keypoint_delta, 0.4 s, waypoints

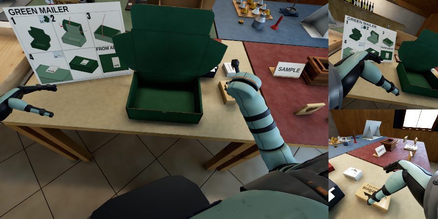R 336 448 425, -5 74 67, 100 0 8, 81, tips 13 -10 103, 18 89 104, 3 90 105. L -300 357 247, 85 46 26, 31 -4 -95, 81, tips 13 10 103, 18 -89 104, 3 -89 105. Base. Head -21 50. Camera 558, 4 84 53, 100 -5 0

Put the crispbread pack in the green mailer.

R492552513504499501495499500t500505502i500495501m500496500 L500500500
